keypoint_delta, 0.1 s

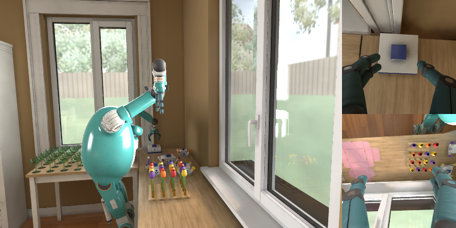R -60 99 1196, 0 100 0, -14 0 99, 126, tips 0 -75 146, 12 74 147, -12 74 147. L -191 512 2367, -7 88 47, 99 0 14, 74, tips 0 46 145, 12 -45 147, -12 -45 146. Base. Camera 656, 0 10 99, 100 2 0

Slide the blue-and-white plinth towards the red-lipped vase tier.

R500500500 L500504502503501501494501499t500500500i500500500m500500500 B500500500
